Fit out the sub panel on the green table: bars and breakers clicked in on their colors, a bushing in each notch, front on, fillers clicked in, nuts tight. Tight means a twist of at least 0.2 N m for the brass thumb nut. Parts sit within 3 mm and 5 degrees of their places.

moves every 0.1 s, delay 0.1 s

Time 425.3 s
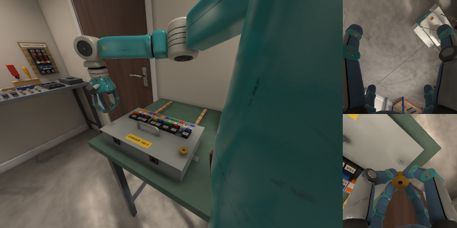C530 R438553352500600500418500557019t500485623i516500623m500517623r484500623e510494348 L383479230501600500550500587126t500573623i573500623m500427623r427500623e399446163 E440530

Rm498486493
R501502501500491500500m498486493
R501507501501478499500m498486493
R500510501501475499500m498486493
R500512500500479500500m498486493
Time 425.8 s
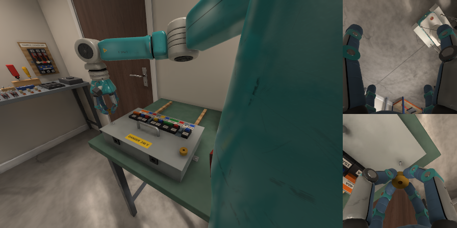C530 R438556353501600500406501535019t500485623i516500623m500517623r484500623e509495347 L383479230501600500550500587126t500573623i573500623m500427623r427500623e399446163 E440530

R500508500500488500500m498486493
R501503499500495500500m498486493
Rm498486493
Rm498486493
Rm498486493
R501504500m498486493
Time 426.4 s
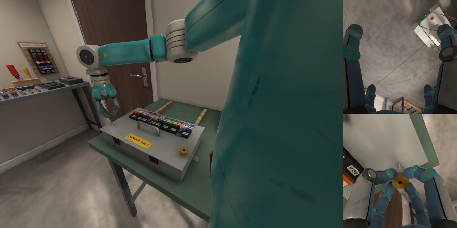C530 R438558353501600500403501524019t500485623i516500623m500517623r484500623e509496347 L383479230501600500550500587126t500573623i573500623m500427623r427500623e399446163 E440530

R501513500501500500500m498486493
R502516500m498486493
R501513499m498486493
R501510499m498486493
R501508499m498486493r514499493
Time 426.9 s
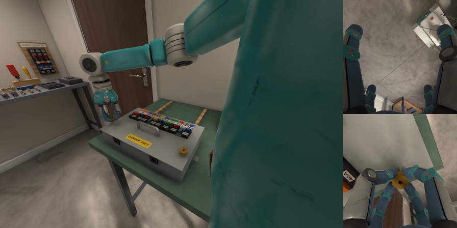C530 R438565353501600501403501524019t500485623i516500623m500517623r484500623e508499345 L383479230501600500550500587126t500573623i573500623m500427623r427500623e399446163 E440530

R501505500m498486493r514499493
Ri487499494m498485493r515499493
Rt500511494i485499492m498483491r516499491
Rt500512494i483499491m498482490r518499490
Rt500513494i482499491m498481490r519499490
R501499500500508500500t500513493i482499490m498480489
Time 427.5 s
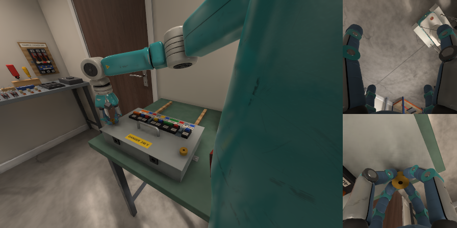C530 R438567353501600501403501524018t500485623i516500623m500517623r484500623e508499345 L383479230501600500550500587126t500573623i573500623m500427623r427500623e399446163 E440530

R501499500500520501500i482499490m498480489e502506498
R502499499500535501500i482499490m498480489
R502499499500549500500i482499490m498480489
R502499500500556500500i482499490m498480489
R502499500500558500500m498480489
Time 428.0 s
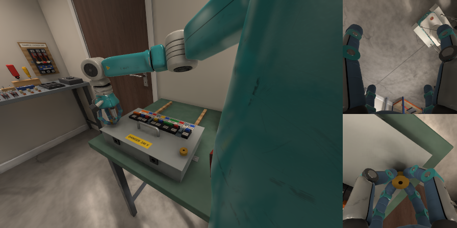C530 R438568353501600501441500581018t500485623i516500623m500517623r484500623e508502344 L383479230501600500550500587126t500573623i573500623m500427623r427500623e399447163 E440530

R502499500499559500500i481499490m498480489r519499490
R502499500499559500500i481499490m498480489r519499490e501509496
R502499500500559500500i481499490m498480489r519499490
R502499499500559500500i481499490m498480489r519499490
R502499499500559500500i481499490m498480489r519499490
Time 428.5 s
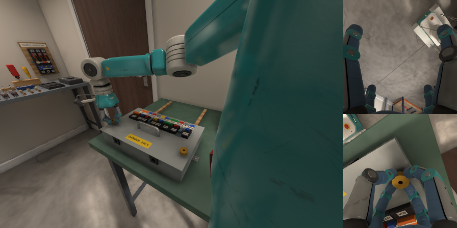C530 R437568353500600500543500590018t500485623i516500623m500517623r484500623e509506342 L383479230501600500550500587126t500573623i573500623m500427623r427500623e399446163 E440530

R502499500500559500500i481499490m498480489r519499490e501509495
R502499500500559500500i481499490m498481489r518499490
R502499499500558500500i481499490m498481490r519499490
R502499499500558500500i481499490m498481490r519499490
R502499499499559500500i481499490m498481490r519499490e500510493
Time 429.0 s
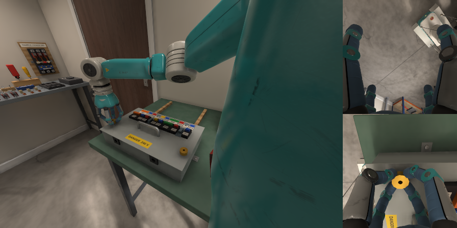C530 R437568353500600501600500504018t500485623i516500623m500517622r484500623e508509339 L383479230501600500550500587126t500573623i573500623m500427623r427500623e399446163 E440530

R502499499499559500500i481499490m498481490r519499490
R502499499500559500500i481499490m498481490r519499490
R502499499500558500500i482499490m498481490r519499490
R502498499500558500500i482499490m498481490r519499490e498510491
R502498499500559500500i482499490m498481490r519499489
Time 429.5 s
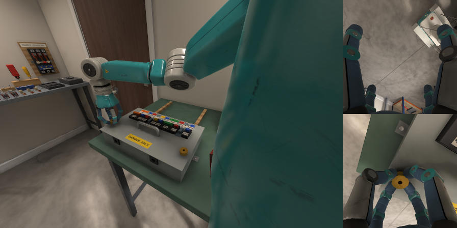C530 R437568353500600501560501420018t500485623i516500623m500517622r484500623e508513337 L383479230501600500550500587126t500573623i573500623m500427623r427500623e399446163 E440530

R502499500499559500500i482499490m498481490r519499489
R502499500499559500500i482499490m498481490r519499489e499504496
R502498500500559500500i482499490m498481490r519499489e500501500
R501498500500558500500i482499490m498481489r520499489
R501498500500558500500i482499490m498481489r520499489e500499501
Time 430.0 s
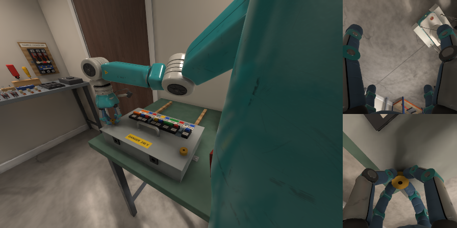C530 R438568353501600501448501415018t500485623i516500622m500517623r484500623e507517333 L383479230501600500550500587126t500573623i573500623m500427623r427500623e399446163 E440530

R502498500500558500500i482499490m498480489r519499489
R502498500500558500500i482499490m498481489r519499489
R501498500500542500500i482499490m498480489r519499489
R501498501500519500500i482499490m498480489r519499489
Ri482499490m498480489r519499489
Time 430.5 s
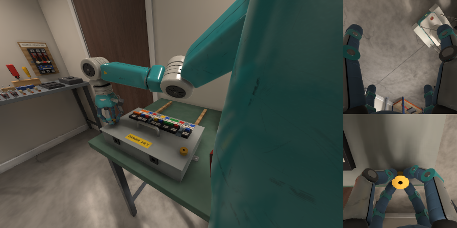C530 R438567353501600501402501479018t500485623i516500622m500517623r484500623e506518332 L383479230501600500550500587126t500573623i573500623m500427623r427500623e399446163 E440530

Ri482499490m498480489r519499490
Rt500512494i483499491m498482491r517499491
R501498501500499501500t500505498i492499497m499492497r508499497
R501498501500497501500t500499500i501500500m500501500r499500500
R501498500501493500500t500498500i502500500m500502500r498500500
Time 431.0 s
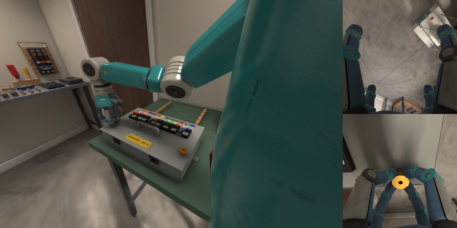C530 R438567353500600500402500478020t500485623i517500623m500518623r484500623e507518332 L383479230501600500550500587126t500573623i573500623m500427623r427500623e399446163 E440530

R501499500501488500500t500497500i503500500m500503500r497500500
R501499500500473500500t500496500i503500500m500503500r496500500
R500498500500455500500
R500497500500446500500
R500498499500443500500
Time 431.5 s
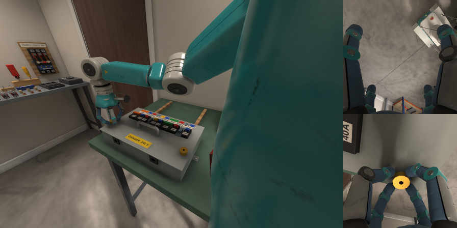C530 R438567353501600501432501427028t500480623i521500623m500522623r479500623e507515335 L383479230501600500550500587126t500573623i573500623m500427623r427500623e399446163 E440530

R501499499500442500500t500498500i501500500
R500498499500442500500r499500500
R500498498500441500500i501500500e501494504
R501498499500442500500
R501499499500442500500
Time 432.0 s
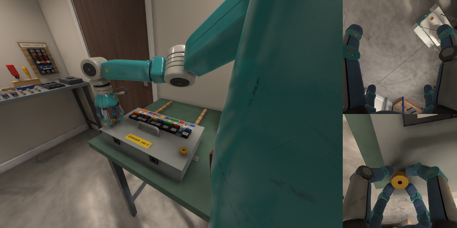C530 R438568353501600500532500405030t500478623i522500623m500522623r478500623e508511339 L383479230501600500550500587126t500573623i573500623m500427623r427500623e399446163 E440530

R501498499501442500500
R501499499501442500500
R500498499500442500500
R501498500500442500500
R501499500500442500500e501496502
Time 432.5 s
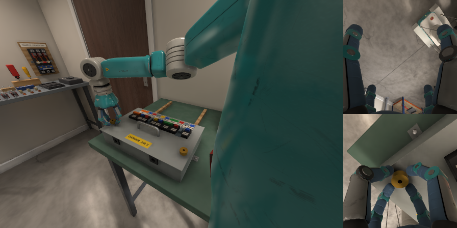C530 R438568353501600501599499484031t500478623i522500623m500522623r478500623e508506342 L383479230501600500550500587126t500573623i573500623m500427623r427500623e399446163 E440530

R501499499500442500500
R501498499500442500500
R501498500500442500500
R501499500500442500500
R501498499500442500500
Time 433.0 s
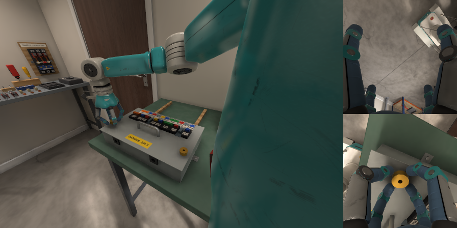C530 R438568353501600501562499579031t500478623i522500623m500522623r478500623e508502343 L383479230501600500550500587126t500573623i573500623m500427623r427500623e399446163 E440530

R501498499500442500500
R501499500500442500500
R501498500500442500500e500498501
R501498499500442500500
R501499499500442500500
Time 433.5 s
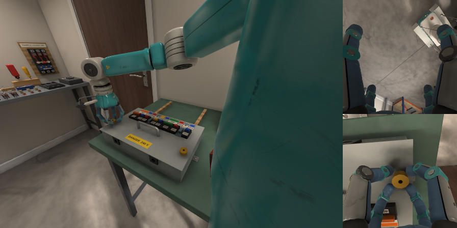C530 R438568353501600500460500592031t500478623i522500623m500522623r478500623e508500344 L383479230501600500550500587126t500573623i573500623m500427623r427500623e399446163 E440530

R501498500500442500500
R501498500500443500500
R501498500500459500500
R501499500500482500500
R501499499
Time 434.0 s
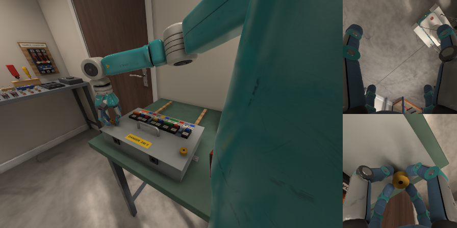C530 R438567353501600500407501536031t500478623i522500623m500522623r478500623e507497345 L383479230501600500550500587126t500573623i573500623m500427623r427500623e399446163 E440530

hold
hold
hold
Rt500505500i495500500m500495500r505500500
R500499499500502500500
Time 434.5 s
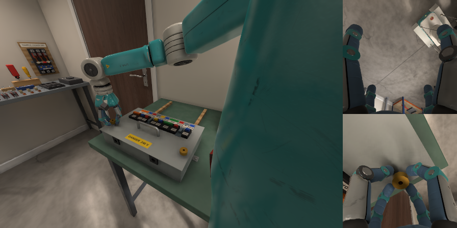C530 R438567353501600500407501536029t500479623i521500623m500522623r478500623e507497345 L383479230501600500550500587126t500573623i573500623m500427623r427500623e399446163 E440530

R500499499500507500500t500505500i495500500m500495500r505500500
R500498500500515501500t500505500i495500500m500499500r506500500
R501498500500532501500t500505500i495500500r501500500
R501499499500549500500t500501499i498500499m500498499r502500499
R500499499500557500500t500509495i486500493m500484493r515500493
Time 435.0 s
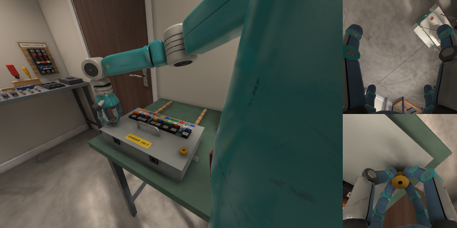C530 R437568353500600500432500573022t500484624i517500624m500520624r482500624e507498345 L383479230501600500550500587126t500573623i573500623m500427623r427500623e398446163 E440530

R500499500500559500500t500517489i474500483m500472483r527500483e501508497
R501498500500559500500t500523484i467500475m500465475r535500474
R501498500500559500500t500522485i468500476m500467476r533500475
R501498500500559500500r532500476
R501497500500559500500
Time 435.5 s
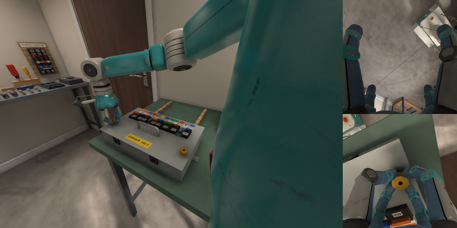C530 R437568353501600501534499594018t500486622i515500623m500517623r484500623e508501344 L383479230501600500550500587126t500573623i573500623m500427623r427500623e399446163 E440530

R502497500500559500500r532500477
R502498500500559500500e502509496
R502498500500559501500
R502497499500559501500
R502498499500559500500
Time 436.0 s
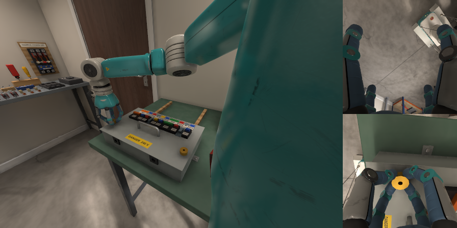C530 R437568353500600501599500514018t500486622i515500623m500517623r484500623e508505342 L383479230501600500550500587126t500573623i573500623m500427623r427500623e399446163 E440530

R502498499499559500500
R502497499500559500500
R502497499500558500500e500510494
R502498499500559500500
R502498499500559500500
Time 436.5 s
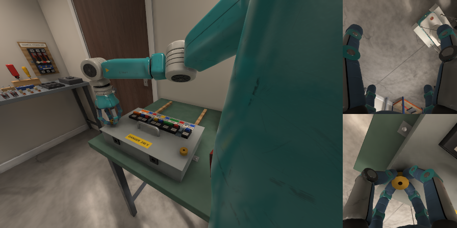C530 R437568353501600501558500419017t500486622i515500622m500517623r484500623e508509339 L383479230501600500550500587126t500573623i573500623m500427623r427500623e399446163 E440530

R502497498500559500500
R502498499500559501500
R501498499500559501500
R501497499500559500500e498510491
R501498499499559500500
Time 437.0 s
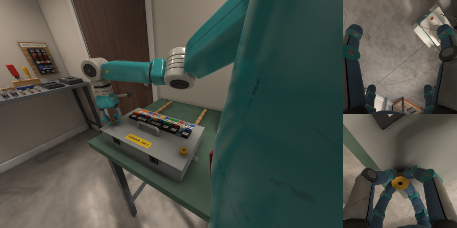C530 R437568353501600501454501411017t500486622i515500622m500517623r484500623e507514336 L383479230501600500550500587126t500573623i573500623m500427623r427500623e399446163 E440530

R501498499500558500500
R501497499500559500500
R501498499500555501500
R501498500500535501500
R501497500500513500500
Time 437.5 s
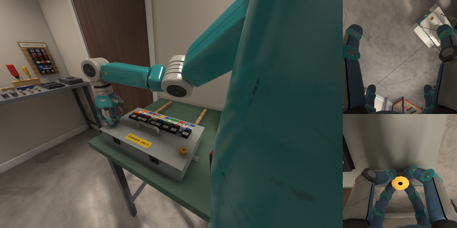C530 R438568353500600500401500484017t500486622i515500622m500517623r484500623e507518332 L383479230501600500550500587126t500573623i573500623m500427623r427500623e399446163 E440530

hold
hold
R501498500500498500500t500516491i475501484m500474484r526501484
R501498500500497500500t500506498i490500496m500490496r510500496
R501498500501493500500t500499500i501500500m500501500r499500500
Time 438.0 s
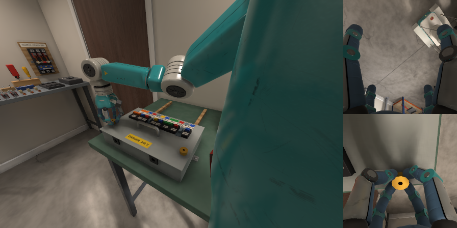C530 R438568353501600500401501485018t500485622i516500623m500517623r484500623e507517332 L383479230501600500550500587126t500573623i573500623m500427623r427500623e399446163 E440530

R501498500501485500500t500498500i502500500m500502500r498500500
R500498500500468500500t500497499i503500499m500503499r497500499
R500498500500451500500t500497499i503500499m500503499r497500499e501494505
R501498499500443500500
R501499499500441500500t500498500r498500500
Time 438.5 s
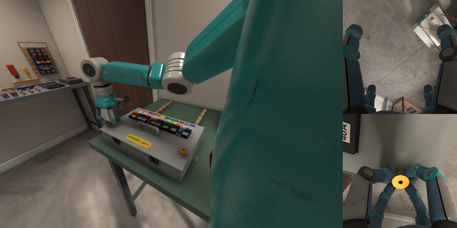C530 R437568353501600501432501427026t500481622i520500622m500521622r480500622e507515335 L383479230501600500550500587126t500573623i573500623m500427623r427500623e399446163 E440530

R501499499500441500500i501500500r498500500
R500498499500441500500t500498501i502500501m500500501
R500498499500441500500t500498501
R501498500501441500500r499500501
R501498499501441500500e501495504
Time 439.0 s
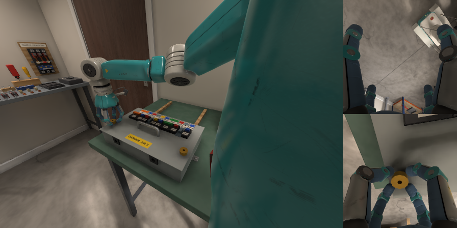C530 R437568353501600501534501406030t500479623i522500623m500522623r478500623e508509339 L383479230501600500550500587126t500573623i573500623m500427623r427500623e399446163 E440530

R501499499500441500500
R500499499500441500500t500499500
R500498500500441500500
R501498499500441500500
R501498499500441500500
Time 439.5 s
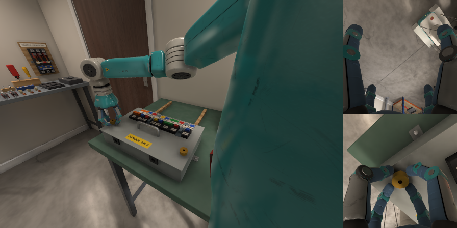C530 R437568353501600501599499486030t500478623i522500623m500522623r478500623e508506342 L383479230501600500550500587126t500573623i573500623m500427623r427500623e399446163 E440530

R501498499500441500500
R501498500500442500500e500496502
R501498499500441500500
R501499499500441500500
R501498500500441500500
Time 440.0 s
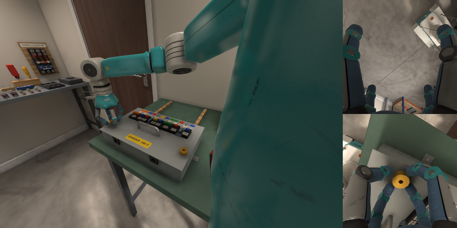C530 R437568353501600501558499582031t500478623i522500623m500522623r478500623e508502343 L383479230501600500550500587126t500573623i573500623m500427623r427500623e399446163 E440530

R501498500500441500500
R501498500500441500500
R501498499500441501500
R501499499500441500500
R501499500501441500500e499498500
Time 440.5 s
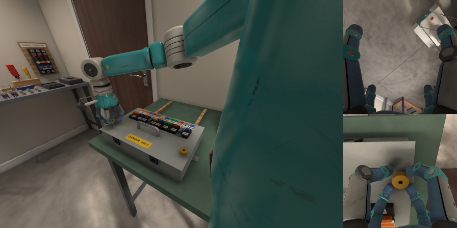C530 R438568353501600500454500589031t500478623i522500623m500522623r478500623e507499345 L383479230501600500550500587126t500573623i573500623m500427623r427500623e399446163 E440530

R500498500500441500500
R501498499500445500500
R501498500500465500500
hold
hold
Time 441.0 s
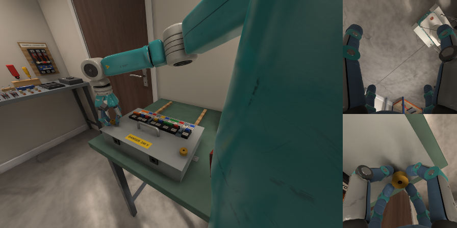C530 R437568353501600500406500535031t500478623i522500623m500522623r478500623e507498345 L383479230501600500550500587126t500573623i573500623m500427623r427500623e399447163 E440530

hold
R501499499500501500500t500504500i495500500m500495500r506500500
R501499499500503500500
R500499499500507500500t500504501i495500500m500494500r506500500
R500499499500515500500t500504501i494500500r506500500
R501498499500532500500t500505500i495500500m500500499r501500499
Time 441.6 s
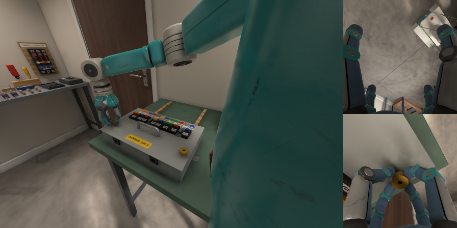C530 R437568353501600500409501542023t500482623i518500623m500518624r482500624e507498345 L383479230501600500550500587126t500573623i573500623m500427623r427500623e399447163 E440530

R502499499500549500500i494500500
R501499499500557500500t500509495i487500493m500485493r516500492
R501499500500559500500t500515491i477500485m500473485r527500485e502508498
R501499500500559501500t500516490i475500482m500471483r529500483
R501498499500559500500m500473484r527500484
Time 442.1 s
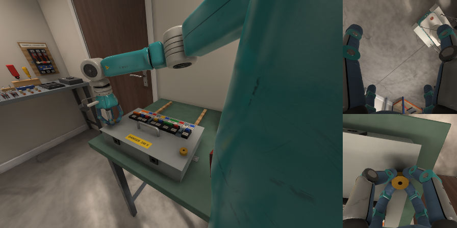C530 R437568353501600500479500598018t500485623i515500623m500517623r483500623e508500344 L383479230501600500550500587126t500573623i573500623m500427623r427500623e399446163 E440530

R501498499500559500500i475501484
R501498499500559500500t500517489i472501481m500470481r529501481
R501498499500559501500t500519488i470501478m500468478r532501479
R502498499500560500500t500521486i467501475m500465475r534501476e501509496
R502497499500559500500i467501475r534501476
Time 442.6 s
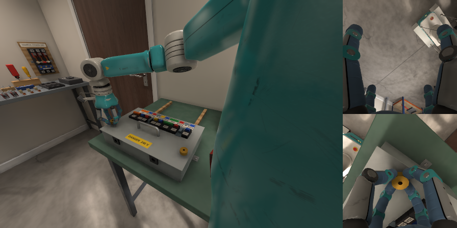C530 R437568353500600501577499564018t500485622i515500623m500517623r484500623e508503343 L383479230501600500550500587126t500573623i573500623m500427623r427500623e399446163 E440530

R501498499500559500500i467501475r533501476
R502498499500559501500i467501475m500466476r533501476
R502497498500559501500i467501475r533501476
R501498498499559500500i467501475r533501476
R501498498499559500500i467501475r533501476e499510493
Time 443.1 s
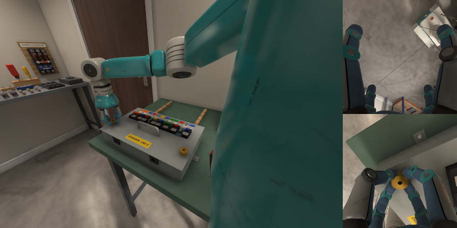C530 R437568353500600501596500471017t500485622i515500623m500516623r484500623e508506341 L383479230501600500550500587126t500573623i573500623m500427623r427500623e399446163 E440530

R501497498500559500500i467501474m500467476r533501476
R501498498500559500500i467502474m500466475r533502476
R501498498500559500500i467502474m500466476r533502476
R501497498500559501500i467502474m500467476r533502476
R501498498500559501500i467502475r533502476
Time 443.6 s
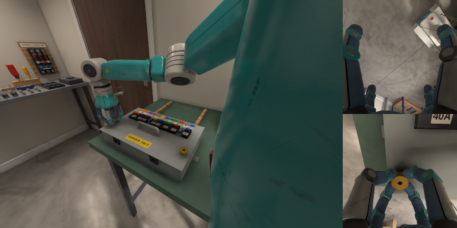C530 R437568353501600501507501400017t500485622i515500623m500516623r484500623e508511338 L383479230501600500550500587126t500573623i573500623m500427623r427500623e399446163 E440530

R500498498500559500500i467502474r533502476e497510491
R500498499500559500500i467502474r533502476
R500498499500559500500i467502474r533502476
R500498499500560500500t500519489i470502478m500469480r531502480
R500498499499555501500t500516491i474502482m500473484r527503484
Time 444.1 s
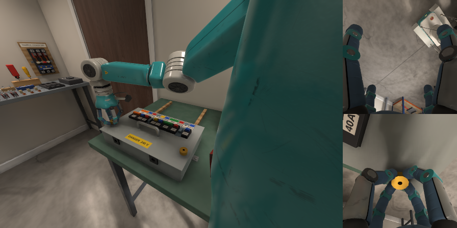C530 R437568353501600501421501438017t500485622i515500623m500516623r484500623e507515335 L383479230501600500550500587126t500573623i573500623m500427623r427500623e399446163 E440530

R500498500500535501500t500518489i471502479m500470480r530502481
R500498500500513500500t500516491i473503482m500472483r527503483
Rt500518489i471503479m500470480r530503480
R500498500500500500500t500520487i468503476m500467477r533503477
Rt500521486i467503474m500466475r534503475
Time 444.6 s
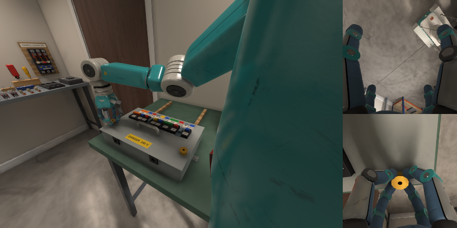C530 R437568353501600500401501487018t500485622i515500623m500516623r484500623e507517333 L383479230501600500550500587126t500573623i573500623m500427623r427500623e399446163 E440530

Rt500517490i474502482m500473483r527502483
R501498500500499500500t500506498i490501496m500490496r510501496
R500498500500497500500t500499500i501500500m500501500r499500500
R500498500500492500500t500498500i502500500m500502500r498500500
R501498500500485500500t500497500i503500500m500503500r497500500
R501499500500468500500t500496499i503500499m500504499r496500499e501497502
R501499499500451500500t500495500i505500500m500504500
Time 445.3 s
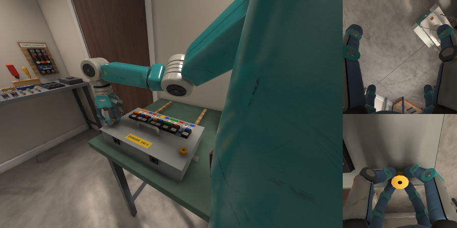C530 R437568353501600501405501469024t500482623i518500624m500519623r481500624e507516333 L383479230501600500550500587126t500573623i573500623m500427623r427500623e399446163 E440530

R501498499500443500500t500497500m500503500
R501498499501441500500i503500500m500501500
R500499500501441500500i501500500
R500499500500441500500
R501498499500441500500t500499500e501494505
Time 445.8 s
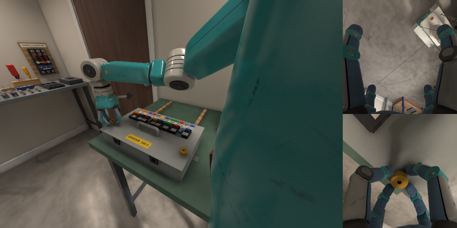C530 R437568353501600501479501402030t500478623i522500623m500522623r478500623e508511338 L383479230501600500550500587126t500573623i573500623m500427623r427500623e399446163 E440530

R501498499500441500500
R501499499500441500500
R501498500500441500500
R501498499501440500500
R500498499501441500500
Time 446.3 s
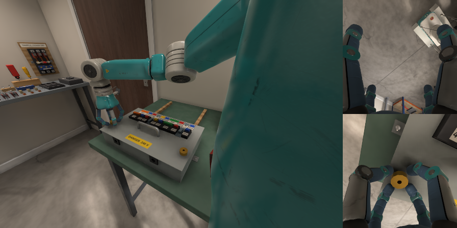C530 R437568353501600501577500437031t500477623i522500623m500522623r478500623e508507341 L383479230501600500550500587126t500573623i573500623m500427623r427500623e399447163 E440530

R501499499500441500500
R501499499500441500500e500496503
R501498499500441500500
R501498500500441500500
R501498500500441500500
